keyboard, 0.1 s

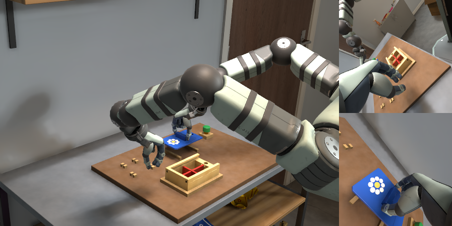R 72 688 1461, -1 100 0, -72 -1 70, 28, tips 13 10 104, 13 65 105, 5 37 56, -8 34 50. L -20 633 1140, 0 100 0, -71 0 -71, 14, tips 13 -26 104, 20 -53 105, 6 -52 105, -8 -34 55. Base. Camera 771, 2 38 92, 100 -4 0

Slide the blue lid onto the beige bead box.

R> d17 r3 s10 x15
